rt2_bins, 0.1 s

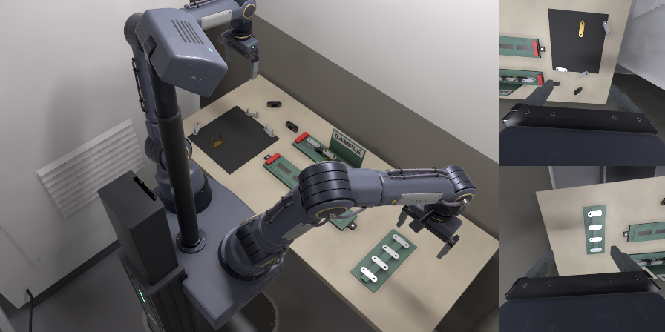R 359 -470 241, 0 0 -100, 0 100 0, 110. L 434 296 282, 0 0 -100, 0 100 0, 110. Base. Camera -344 -578 1225, 43 45 -78, 74 -67 1

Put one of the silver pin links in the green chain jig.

0 123 128 119 128 128 116 93 123 132 119 128 129 133 93 128 128 128
